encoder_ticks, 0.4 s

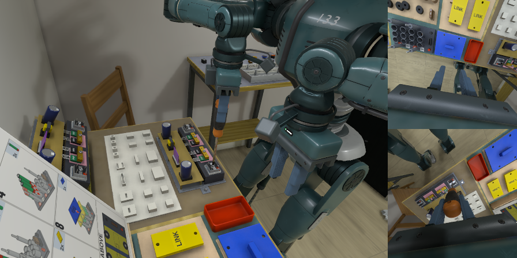R joints 94 9 -86 106 -85 93 117, 343 41 219, 1 0 -100, 34 94 0, 32. L joints 97 73 -89 132 -83 94 -121, 329 275 216, 0 0 -100, 0 -100 0, 34. Torso joints 430. Base. Camera 609 520 534, -32 -76 -56, -94 35 6
3120,2151,1068,3252,1077,3110,3376,32,3153,2882,1034,3549,1100,3123,673,34,430,0,0,2048

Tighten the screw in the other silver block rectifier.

3116,2151,1078,3251,1077,3118,3154,20,3153,2882,1034,3548,1100,3123,673,34,430,0,0,2048
